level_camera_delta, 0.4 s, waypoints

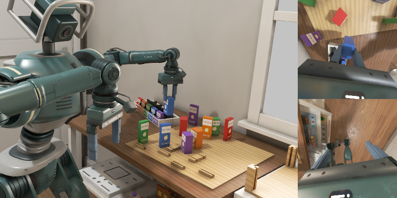R -101 403 866, 0 100 0, -39 0 -92, 110. L 120 476 1597, 0 100 0, -93 0 -36, 33. Base. Camera 647, 1 29 96, 100 -4 0

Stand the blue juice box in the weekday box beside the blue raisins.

R500501500 L474499639500492500497 B500500500
